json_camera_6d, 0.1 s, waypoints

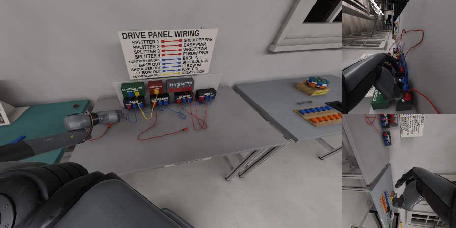R 577 135 311, 68 20 70, -33 -78 54, 17, tips 16 23 123, 26 69 125, 6 44 75, -13 40 67. L -312 20 702, 11 -8 99, -98 17 12, 15, tips 17 -24 107, 26 -69 109, 6 -44 75, -13 -40 67. Base. Head 30 44. Camera 597, 0 -72 -70
{"right": {"position": [0.577, 0.135, 0.311], "rotation": [-0.653, 0.595, 0.467, -0.327, -0.779, 0.535], "gripper": 0.017, "thumb": [0.016, 0.023, 0.123], "index": [0.026, 0.069, 0.125], "middle": [0.006, 0.044, 0.075], "ring": [-0.013, 0.040, 0.067]}, "left": {"position": [-0.312, 0.020, 0.702], "rotation": [0.180, 0.982, 0.065, -0.978, 0.171, 0.121], "gripper": 0.015, "thumb": [0.017, -0.024, 0.107], "index": [0.026, -0.069, 0.109], "middle": [0.006, -0.044, 0.075], "ring": [-0.013, -0.040, 0.067]}, "base": [0.000, 0.000, 0.000], "head": [0.527, 0.769]}

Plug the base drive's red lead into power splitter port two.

{"right": {"position": [0.576, 0.135, 0.312], "rotation": [-0.648, 0.600, 0.469, -0.332, -0.776, 0.536], "gripper": 0.017, "thumb": [0.016, 0.024, 0.123], "index": [0.026, 0.069, 0.125], "middle": [0.006, 0.044, 0.075], "ring": [-0.013, 0.040, 0.067]}, "left": {"position": [-0.363, 0.028, 0.714], "rotation": [0.157, 0.986, 0.062, -0.980, 0.148, 0.134], "gripper": 0.015, "thumb": [0.017, -0.024, 0.107], "index": [0.026, -0.069, 0.109], "middle": [0.006, -0.044, 0.075], "ring": [-0.013, -0.040, 0.067]}, "base": [0.000, 0.000, -0.001], "head": [0.508, 0.769]}
